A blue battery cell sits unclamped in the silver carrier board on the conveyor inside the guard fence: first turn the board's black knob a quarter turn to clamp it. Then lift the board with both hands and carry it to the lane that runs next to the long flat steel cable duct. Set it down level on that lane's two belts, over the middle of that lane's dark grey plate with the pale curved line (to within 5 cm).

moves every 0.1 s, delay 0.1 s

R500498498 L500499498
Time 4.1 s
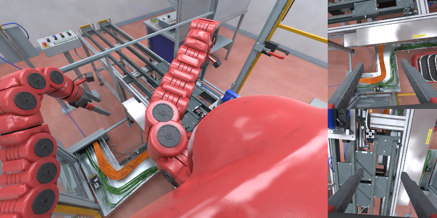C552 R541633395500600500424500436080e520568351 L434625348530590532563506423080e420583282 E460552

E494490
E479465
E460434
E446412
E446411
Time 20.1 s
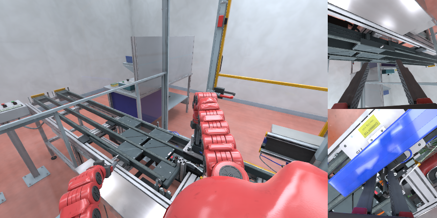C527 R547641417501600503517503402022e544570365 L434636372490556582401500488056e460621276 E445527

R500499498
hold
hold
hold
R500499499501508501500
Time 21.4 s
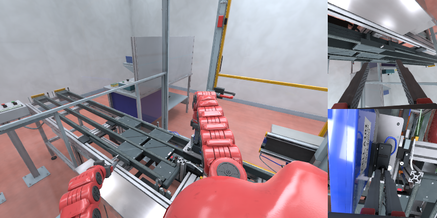C527 R547641417501600503436503423008e543568365 L434636373490556582401500488056e460621276 E445527

R500498499501551502500e500504501
R499498499501547502500e501514502
R500498499501541502500e502522502
R500498499501528501500
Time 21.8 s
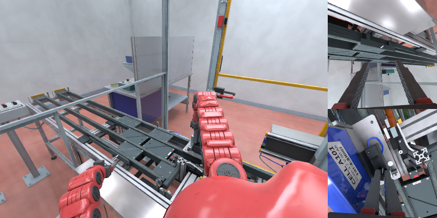C527 R547641416501600502404502471008e543570365 L434636372490556582401500488056e460621276 E445527

R500498499502516501500
hold
hold
hold
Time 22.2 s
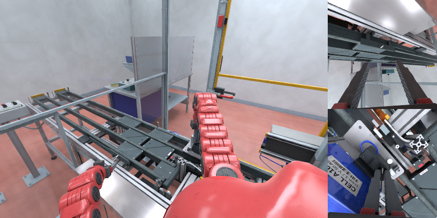C527 R547641417501600503401501488008e543574365 L434636372490556582401500488056e460621276 E445527

R500499498501502500515
R500499498501502500510
hold
hold
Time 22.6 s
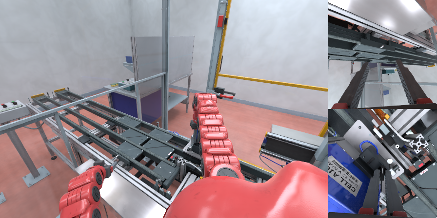C527 R547641417501600503401502489018e543575365 L434636372490556582401500488056e460621276 E445527

hold
R500493498500500500500
R500486498
R505481493
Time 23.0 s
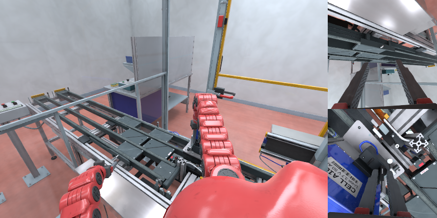C527 R547641417501600503401501490018e543574365 L434636372490556582401500488056e460621276 E445527

R512481485e514490490
R519487478501495501500e528497479
R523492477504488501500e534498472 Le498500501
R522497479505482502500e534501470 Le498499501
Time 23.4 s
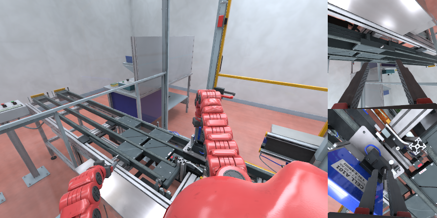C527 R551635412501600505401502487018e551572359 L434636372490556582401500488056e460621276 E445527

R517500483506480502500e529507473 L500499498
R513501487507479502500e524511477 Le499501500
R510500490508479503500e522512478 Le499500501
R511499491508480503500e523508477 L500499499e499500500
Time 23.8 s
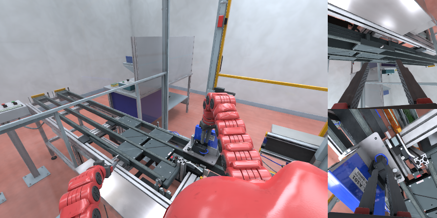C527 R557635408498599512407502464018e559575349 L434636373490556582401500488056e460620276 E445527

R512498490509480504500e523507477 Le498499501
R515500488510481505500
R518500487511482507500
R520501485512485509500
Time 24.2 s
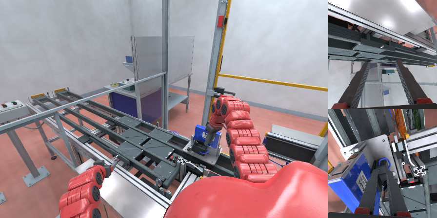C527 R561635404490597521418503443018e568580340 L434636373490556582401500488056e460621276 E445527

R522501485513487511500
R523503485513489514500
R523503486513489515500
R525506489513490515500
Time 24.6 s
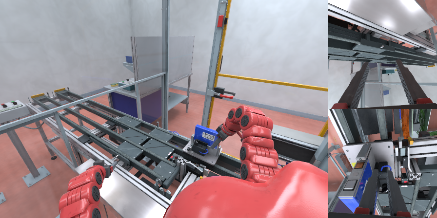C527 R569636400473591533427503432018e578590331 L434636373490556582401500488056e460621276 E445527

R526510493513490515500
R526512501513492514500
R523514509512494514540
R518513515510496512500
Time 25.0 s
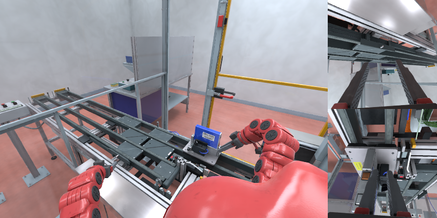C527 R577639399454579541435502424018e591599327 L434636373490556582401500488056e460621276 E445527

R514513518509498509500
R509508514506500506500 L500498499
hold
R501500502
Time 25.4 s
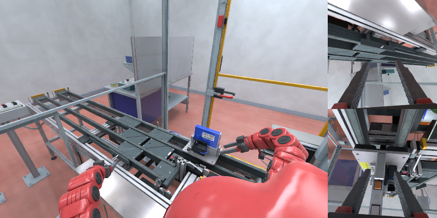C527 R582644404444568546437501422058e597598329 L434636373490556582401500488056e460620276 E445527

hold
hold
hold
hold
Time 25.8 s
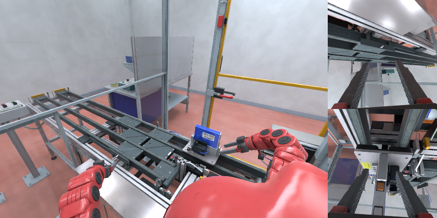C527 R582644405444568547437502423058e597599329 L434636373490556582401500488056e460620276 E445527

hold
R494505504501499501500
R487513509501497502500
R479522516501496503500
R476524519501496503500
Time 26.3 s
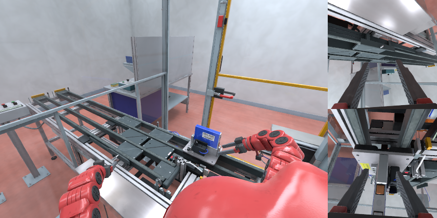C527 R578648408441567546439501421058e595599332 L434636373490556582401500488056e460621276 E445527

R478522516501497502500
R483515511501498502500
R491508505501499501500
hold
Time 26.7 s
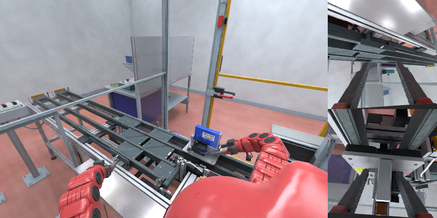C527 R572655413438564545441500419058e592601338 L434636373490556582401500488056e460620276 E445527

hold
R500499499500500499460
R500499499500500500460
R500498499500500500460
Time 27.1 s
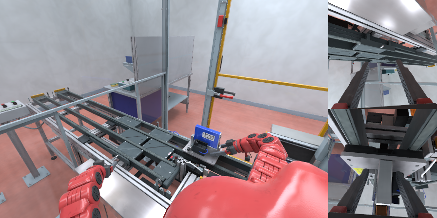C527 R572655413438564545442500419058e591601339 L434636373490556582401500488056e460620276 E445527

R500498498
R500498498500500500460
R500499497500500500460
R500498499500500500472
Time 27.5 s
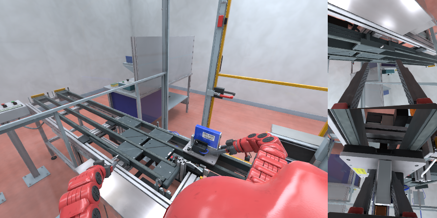C527 R572655413438564544442500419025e591601340 L434636373490556582401500488056e460620276 E445527

hold
hold
R500495499499501498500
R500492499498501496500
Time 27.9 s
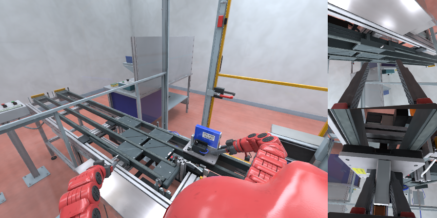C527 R572655413438564544442500418025e591601340 L434636373490556582401500488056e460620276 E445527

R499488500496501494500
R498484501496501493500
R497483501496501493500
R496483501496500494500
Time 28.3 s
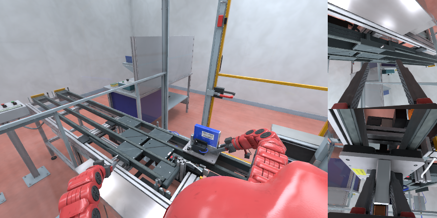C527 R571653413443571541442500419025e590594340 L434636372490556582401500488056e459620276 E445527

R497487500498500496500
hold
hold
hold
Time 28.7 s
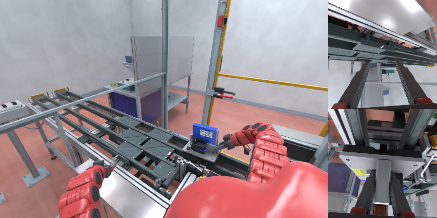C527 R571652413445574539442500419025e588589341 L434636372490556582401500488056e459620276 E445527

L500499498
Re499505501 Le500501501
Re499511500
R499493500e499517501 L500498498
Re497520501
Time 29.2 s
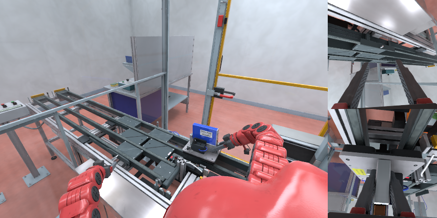C528 R571651413445574538442500418025e588592341 L433636372490556582401500487056e459621276 E445527

R499494499
Re496517502
L500498498
Re495513504
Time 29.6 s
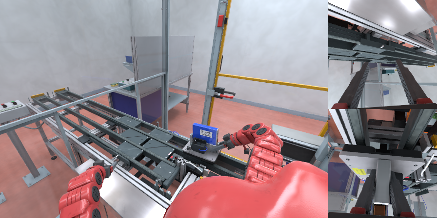C528 R571651413445574539442500418025e587599341 L434636372490556582401500488056e460621276 E445527

R496494501
R490494504
R479495511
R467495518
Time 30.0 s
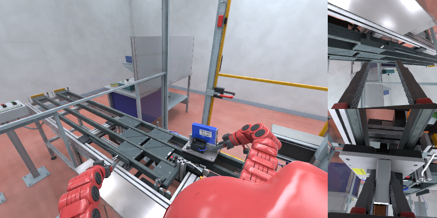C527 R568651415446574539441500419025e584602343 L434636372490556582401500488056e459621276 E445527

R458492521501501501500 L500499498
R453493521501503501500
R453495518502505502500
R451496518503506503500
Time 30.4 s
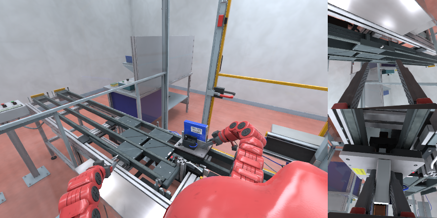C528 R554651422447574541438500421025e574607347 L434636372490556582401500488056e460621275 E445527

R452498518503506504500
R453497521503504503500
R453496523502502502500e470499516 L500498498
R455495524502501502500e474492517
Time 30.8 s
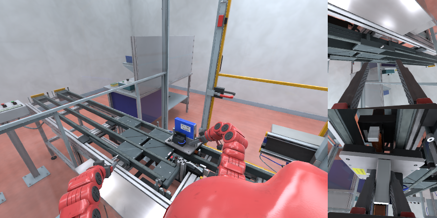C528 R538653430448572547433500426025e562614350 L434636372490556582401500488056e460621276 E445527

R455494522502503501500e471494515
R453494517502506501500e463504508
R451493511501511500500e450513502
R450493503501517500500e435523495
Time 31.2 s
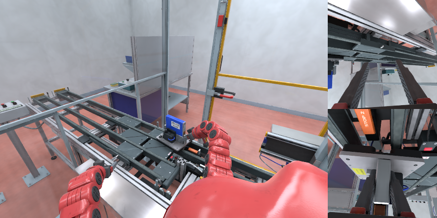C528 R523653437452571552427500432025e549616353 L434636372490556582401500488056e460621275 E445527

R452493497501520500500e426524489
R457493494501521500500e426520487 Le499498501
R461493492501520500500e431514487 Le500498500
R465494489501519500500e434513484 Le499499501
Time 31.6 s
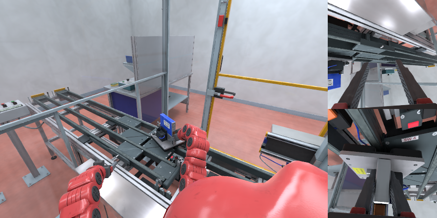C528 R509652436467571563411500454025e523625348 L434636372490556582401500488056e460620275 E445527

R467495485501519500500e437511481
R468494480500520500500e440508480
R468495475500520500500e440508475
R468495470500520500500e441507473
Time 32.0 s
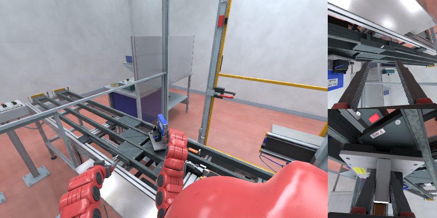C528 R498653429485570570402500479024e500630339 L434637372490556582401500488056e461620275 E445527

R470495466500517500500e447506471
R474494462500513500500e455505469
R482494459500509499500
R489494458500506500500
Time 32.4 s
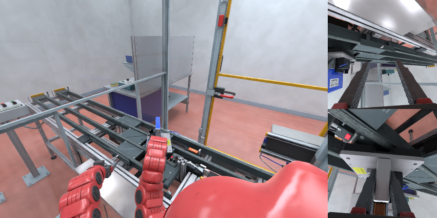C528 R489653417499570572400501498025e483632328 L434636372490556582401500488056e461620275 E445527

R498496460500504500500
R503496465
R504498475501502500500
R503502485504501501500
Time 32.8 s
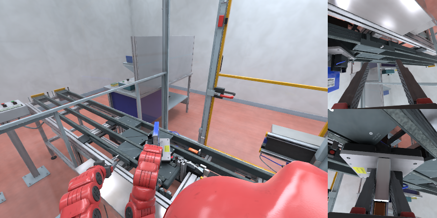C528 R489653406501569572400501501025e480636318 L435636372490556582401500488056e461620275 E445527

R502503491505501501500
R502500494503501501533
R501503497
R501503499500501501500
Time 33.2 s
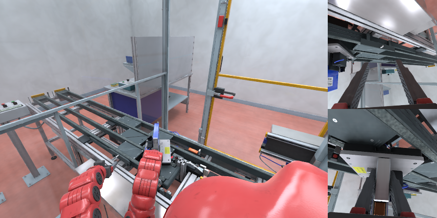C527 R489654405502566575400501501035e480639315 L434636373490556582401500488056e461620276 E445527

hold
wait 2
R500498498
hold
hold
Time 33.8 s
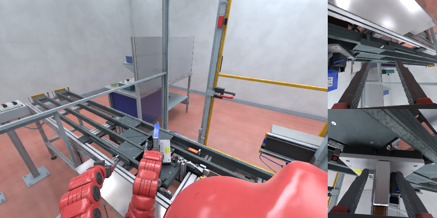C527 R489655405502566575400500502058e479640315 L434636373490556582401500488056e461620276 E445527

R500497499
R500488499
R501476500500499500500
R501462502498499500500e488467518
R501454507495499500494e482449526 L502498499
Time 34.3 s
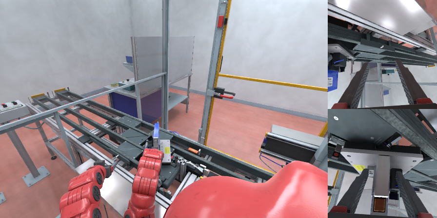C527 R489649405501566575400500501058e479635317 L434636373490556582401500488056e461620276 E445527

R500459513489499501500e485437537 L511498500501501500500
R499467521484499501500 L522499502502501500500
R499479528481499500500e517441552 L536500505503502500500
R500490532480499500500 L546502508503502500500
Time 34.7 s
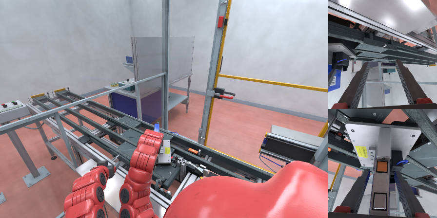C527 R489639412500577563400500501052e477616332 L440637374491555583401500489056e465621276 E445527

R500497530480499500500 L552503510504502501500
R500502523480499501500 L555503512504502501500
R501509512480499501500e554466548 L556504514505503501500
R502512505482499502500e550468539 L556506515505504500500
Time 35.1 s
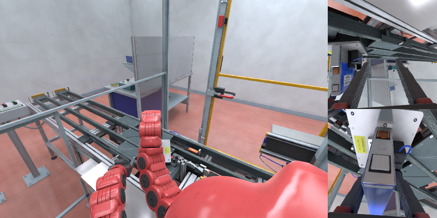C527 R488638422502590543400502500052e492601350 L458638378492551586400500491056e476623275 E445527

R502513500485500502500e536475529 L556508515505505500500
R502513498489500502500e526483520 L554510515505505500500
R501509498494500502500e515492512 L553514517506506500500
L550518520506506500500
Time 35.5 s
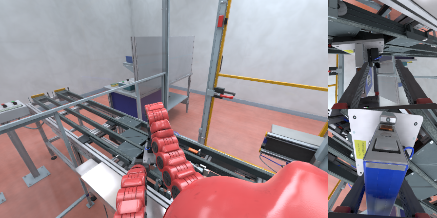C527 R488642422501596529400502500052e502593358 L477642384497546589400500497056e482625276 E445527

L541523527506504500500
R500499498500500501500 L529526533505503500500
L516522538
L506513539
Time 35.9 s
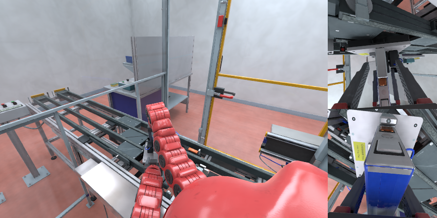C527 R488643422500596529400500500052e503594358 L489650395500541591400499500056e481627284 E445527

L500504533
L497499524
L496497513
L497496505500500499500
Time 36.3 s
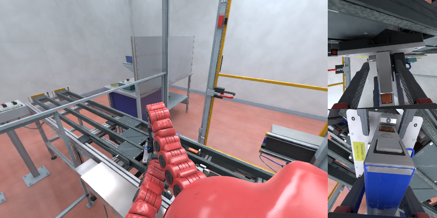C527 R488643422500596529400500500052e503594358 L490652405501540591400500501056e479619293 E445527

hold
hold
hold
hold
hold
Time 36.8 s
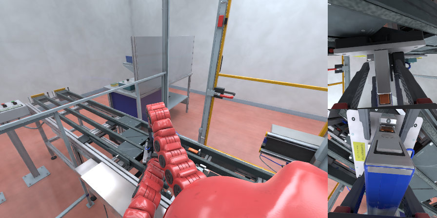C527 R489643422500596529400500500052e503594358 L489652406501541591400500501056e479618294 E445527

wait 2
R501499499500500500460 L500498498500500500460
R501499499500500500460e504496502 L500498498500500500460
R500499499500500500460e505495502 L500498498500500500460
R500498499500500500460 L500498498500500500460
L500499499500500500468
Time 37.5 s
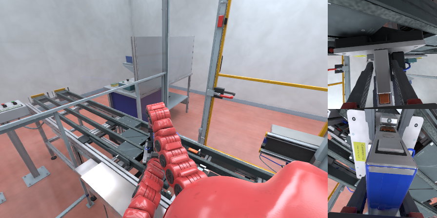C527 R489643422501596529400500500041e504593358 L489652406501541591400500501025e479618294 E445527

L501498499
R499495498 L501496499501500500500
R499492498e503492501 L501492500502500500500
R499486498e507484503 L501486500
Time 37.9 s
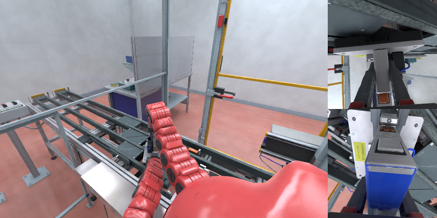C527 R489643422501596529400501500041e504592358 L489651406501541591400501500025e479618294 E445527

R500479498e509477502 L501479499
R500473496e510474503 L502474498
R500471495e508476502 L502472497
R500472495 L501478498
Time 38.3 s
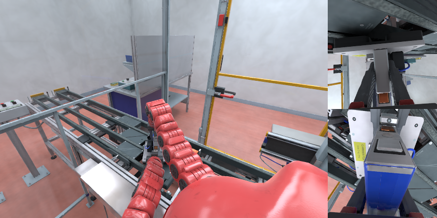C528 R489639421501596528400501500041e508585357 L489647405500541591400501500025e479616292 E445527

L501486498
hold
hold
hold
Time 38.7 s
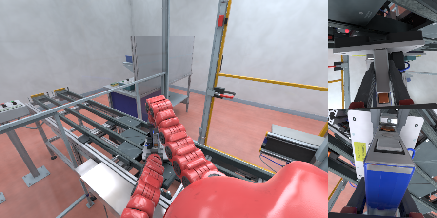C528 R489636421501596528400501500041e508583357 L489644405500540592400500500025e478615292 E445527

R495489493501497501500 L499495496501497500500
R490489490501493501500e502493498 L496495493501494500500
R483490487501489501500e503489496 L492496490501489500500
R480491486501486501500 L490496489501487501500
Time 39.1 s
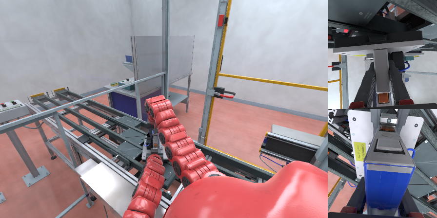C528 R486636420499596529400501495041e508582356 L487644404495540592400501495025e482619290 E445527

R479491485500485501500 L488496489500486501500
R479492485500486501500 L488497489500487501500
R480496485500487500500 L488501490500488500500
R482502486500488500500 L489507490501489500500
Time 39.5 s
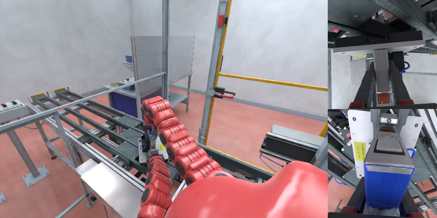C528 R479636416494596528403500477041e508582354 L483644401479540589403500477025e489622289 E445527

R487508488500491500500 L493513492500492500500
R493512491 L496517494500495501500
R498511494500498501500 L500516497
R499507495 L501512497499500500500
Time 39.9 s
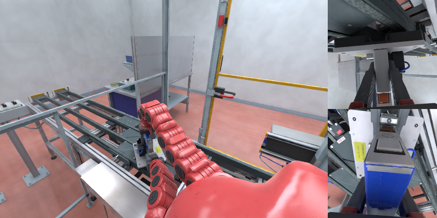C528 R475642414491596527405500468041e507585353 L480650399470540587405500468025e492624289 E445527

R500500495e498506502 L502505497
L501502496498500499533
hold
hold
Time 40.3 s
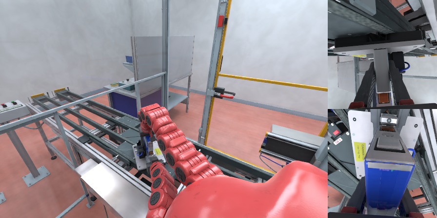C528 R475644414491596528405500467041e507587353 L480653399470540587405500468036e492624290 E445527

hold
R500497497 L500498498
hold
hold
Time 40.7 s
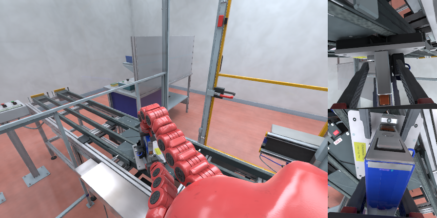C527 R475644414491596528405500467041e506587353 L480653399470541586405500467058e492623290 E445527

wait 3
L499497498
hold
hold
L500497498
hold
hold
L505492488
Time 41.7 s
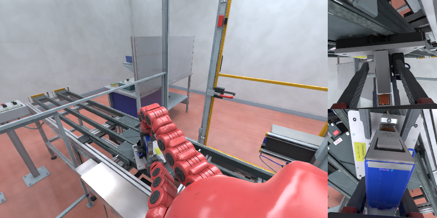C527 R475643414491596528405500467041e506587353 L480653399470541586405500467058e492623290 E445527

L510485476
L512476461500501500500
L508469452
R499497497500497500500e500500502 L501464448498501500500e515507465
